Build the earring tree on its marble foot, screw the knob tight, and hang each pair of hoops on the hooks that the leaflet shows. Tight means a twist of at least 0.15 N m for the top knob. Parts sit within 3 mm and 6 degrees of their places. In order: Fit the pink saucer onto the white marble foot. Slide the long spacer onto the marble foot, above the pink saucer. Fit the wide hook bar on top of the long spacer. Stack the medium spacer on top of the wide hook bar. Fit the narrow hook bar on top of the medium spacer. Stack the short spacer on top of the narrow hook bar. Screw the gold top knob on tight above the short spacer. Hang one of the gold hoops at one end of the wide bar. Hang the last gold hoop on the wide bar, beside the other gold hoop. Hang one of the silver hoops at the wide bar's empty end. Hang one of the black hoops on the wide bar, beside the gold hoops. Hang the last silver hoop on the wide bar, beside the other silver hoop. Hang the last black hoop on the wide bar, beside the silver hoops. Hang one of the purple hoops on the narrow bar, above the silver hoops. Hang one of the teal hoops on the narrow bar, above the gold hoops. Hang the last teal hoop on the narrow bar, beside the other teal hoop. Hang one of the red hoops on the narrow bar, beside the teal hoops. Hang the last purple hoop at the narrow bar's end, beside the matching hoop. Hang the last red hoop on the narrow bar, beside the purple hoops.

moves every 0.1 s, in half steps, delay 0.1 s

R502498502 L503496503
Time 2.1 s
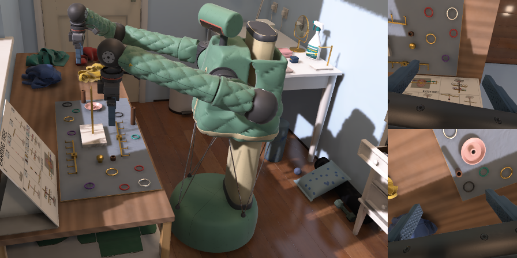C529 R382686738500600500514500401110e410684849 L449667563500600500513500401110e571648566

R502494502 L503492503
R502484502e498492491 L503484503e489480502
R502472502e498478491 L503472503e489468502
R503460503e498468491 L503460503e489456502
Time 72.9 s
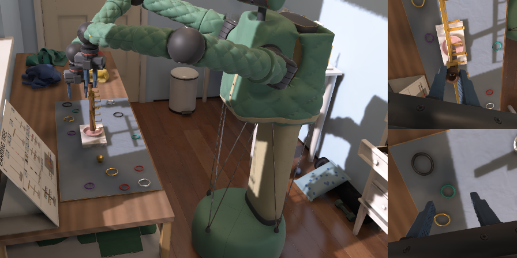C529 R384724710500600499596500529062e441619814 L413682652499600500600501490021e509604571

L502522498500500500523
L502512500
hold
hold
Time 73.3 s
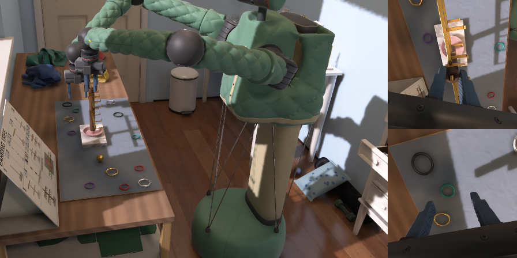C529 R384724710500600499596500529062e441619814 L413687652500600500600500490031e508605571

L504492499
L504472499
L505450495500498500500
L517434481499490504500
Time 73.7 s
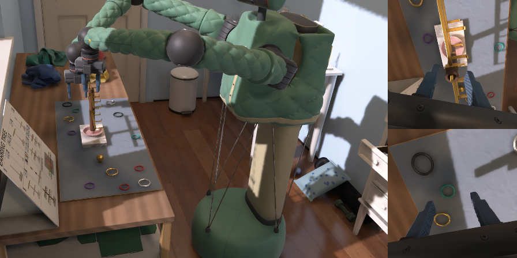C529 R384724710500600499596500529062e441619814 L413685652500600500600500490044e508605571

L529436462499480506500e534474479
L534458432500472508500e547482464
L535486410500468508500e555502449
L530512396501466504500e551520446
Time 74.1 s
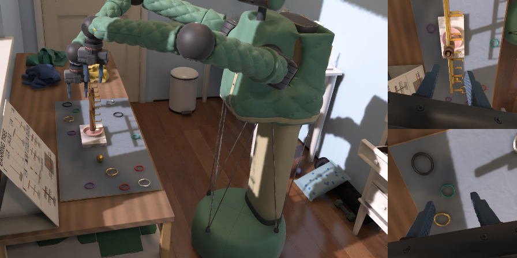C529 R384723710500600499596501529062e441619814 L417673644495600499600505503044e518598565

L522520396502466502500e544524453
L520534402502464500500e537530457
L520544414502464498500e526532465
L519558428503464497500e514536474
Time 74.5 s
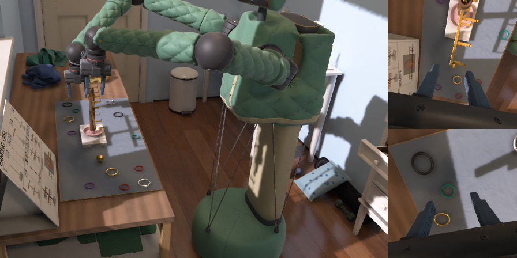C529 R384724710500600500596500529062e441619814 L422678623493600499596507529044e530601553

L518570440503462495500e502538482
L516578457501464494500
L515582469501466494500
R502498502 L513592478501476494500
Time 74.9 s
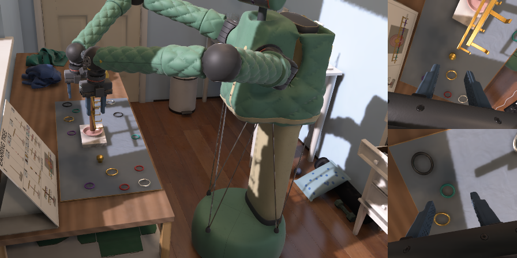C529 R384723710500600500596501529062e441619814 L426693609497600500585503553044e535607548

L512596482501488496500e473546502
L511600488e472544504
L510598492
L509580496
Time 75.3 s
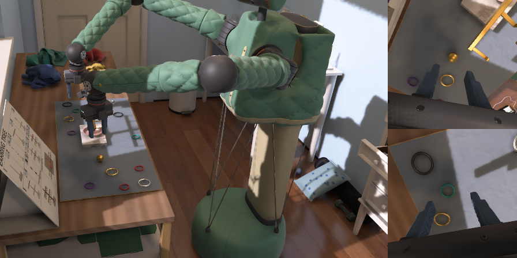C529 R384724710500600500596500529062e441619814 L428714605500600501578499563044e533616546

L507558497
L504528501
hold
L503498503
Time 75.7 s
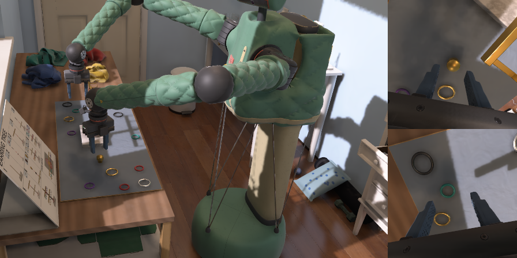C529 R384724710500600500596500529062e441619814 L429728604500600501578500563044e531623545

hold
L502498500500498500500
hold
L502508500
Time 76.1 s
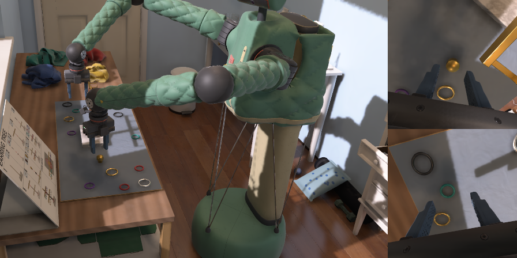C529 R384724710500600500596501529062e441619814 L429728604500600501578500563044e531623545

L503530503e475518513
L503544503498500500500
L502542502
L502526502
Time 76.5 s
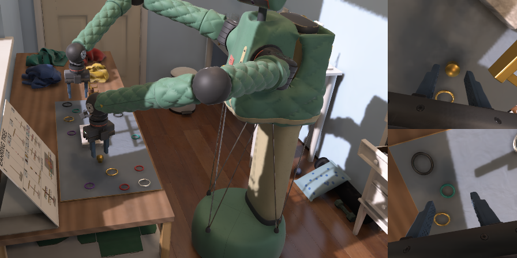C529 R384724710500600500596500529062e441619814 L429734605500600500577500563044e529624546

L502510502
hold
L502496500
L502496500500500500460
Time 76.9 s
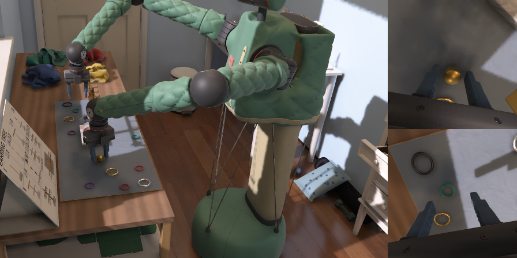C529 R384724710500600500596500529062e441619814 L429738605500600500577500563044e528626546

L502496500500500500460
L502498500500500500460
L502498500500500502460
L502496500500500502490
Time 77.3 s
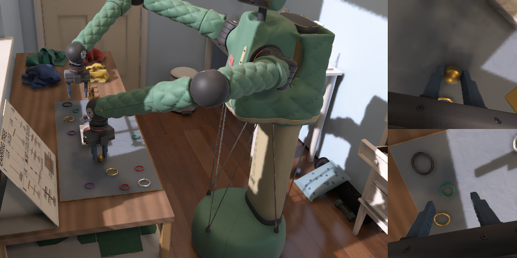C529 R384724710500600500596500529062e441619814 L429738605500600500577500563027e528627546

L502496500500500500490
R499500487 L502482502500500500490
R492506461 L502458502500500500500
R487514433e471522413 L498428502e499476506
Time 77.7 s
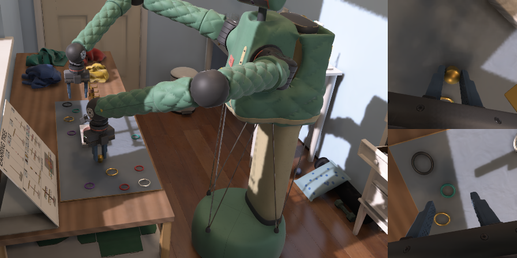C529 R384724709500600499596501529062e441619813 L429737605500600500577500563026e528626546

R482522410e466528390 L491404504e498464510
R480522407502500500500e470536389 L484388507e495460513
R484516427e477538411 L482390506e493468515
R491510451e484532435 L479386512e487466520
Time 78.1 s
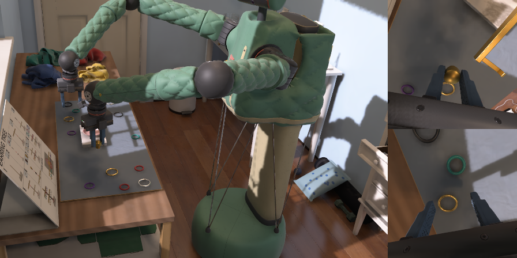C529 R380728692500600501596500529062e436622796 L427719605499600500577500563026e531618546

Re492520465 L480386516e484464523
R502498500 L481390522500502500500e480466526
L483392531500506500500e477466530
L486404544500514500500e470472532
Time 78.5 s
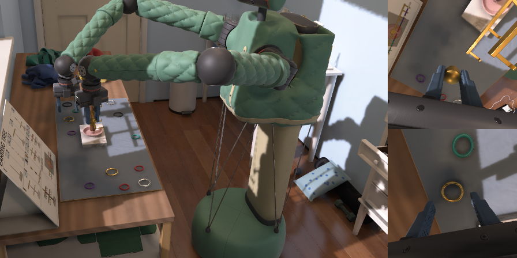C529 R378730686500600501596500529062e435624789 L422696608500600500578500563026e531608549

L490414561500526500500e465476535
L497436577500534500500e459482538
L501450595500534500500e451486544
L498466606500530500500e441492550
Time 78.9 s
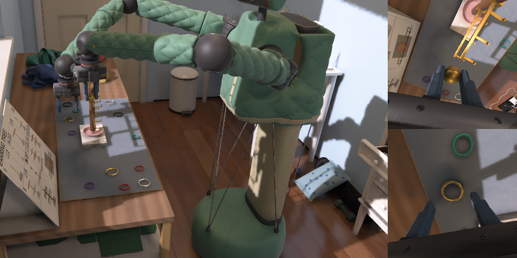C529 R378730686500600501596500529062e435624789 L420678620500600500587500549026e528601555

L489478610500524500500e433496559
L480490594500516500500e434504557
L475500574500512500500e437512553
L480506543500508500500e452514538
